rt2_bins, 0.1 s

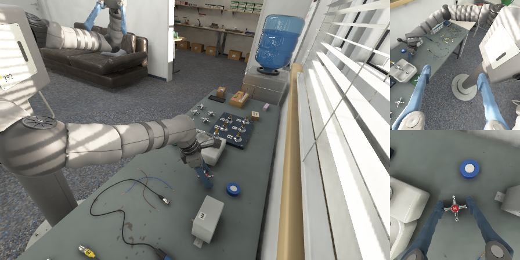R 734 -216 20, 46 -3 -89, -6 -100 0, 60. L 350 172 457, -13 -74 -66, -98 18 -1, 124. Camera 563 -658 555, 18 80 -57, 98 -15 10

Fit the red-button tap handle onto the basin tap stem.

0 129 129 136 128 128 128 172 128 128 128 128 128 128 0
